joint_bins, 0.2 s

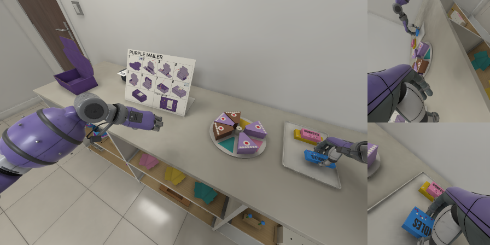R joints 12 54 20 95 45 -61 17, 434 -542 46, 0 0 -100, 92 -39 0, 40, tips 16 18 124, 21 73 125, 4 73 125, -13 72 121. L joints 64 50 -43 110 75 -57 -65, 522 135 125, 54 -3 -84, 8 100 1, 34, tips 15 -22 124, 21 -71 125, 4 -71 125, -12 -71 121. Torso joints 438. Base. Head 0 46. Camera 164 0 523, 70 0 -72, 0 -100 0

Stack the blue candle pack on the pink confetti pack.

156 137 111 113 131 121 130 68 128 128 128 128 128 128 128 128 128 128 128 128 128 128 128 128 128 128 128 91 128 128 128 128 128 128 128 128 128 128 128 128 128 128 128 128 128 128
